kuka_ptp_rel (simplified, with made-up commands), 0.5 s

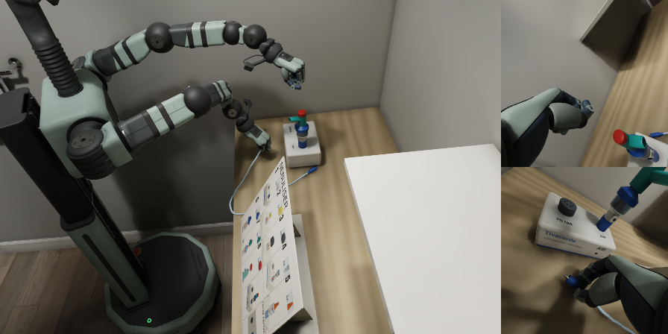R joints 96 -9 53 63 70 7 46, 575 -32 838, 9 22 -97, 55 -82 -13, 8, tips 12 28 104, 20 50 105, 5 48 105, -8 34 51. L joints 115 -16 18 34 -19 -32 -15, 680 -129 1110, 17 -21 -96, -62 74 -27, 0, tips 29 -55 86, 17 -35 53, 4 -34 54, -8 -32 50. Torso joints 744. Base. Camera 264 -1007 1755, 18 69 -70, 93 -36 -12

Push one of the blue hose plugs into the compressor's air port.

R: PTP_REL {A1 -1.19, A2 16.85, A3 9.25, A4 12.07, A5 -5.44, A6 -0.90, A7 14.34}
R: GRIP(0.0)
R: SET_thumb({thumb_x 0.8, thumb_y 3.2, thumb_z -0.9})
R: SET_index({index_x 0.0, index_y -1.0, index_z -0.1})
R: SET_middle({middle_x 0.3, middle_y -1.2, middle_z -1.0})
R: SET_ring({ring_x 0.0, ring_y 1.0, ring_z -3.2})
L: PTP_REL {A1 0.13, A2 0.01, A3 -0.02, A4 0.21, A5 -0.02, A6 0.12, A7 0.03}
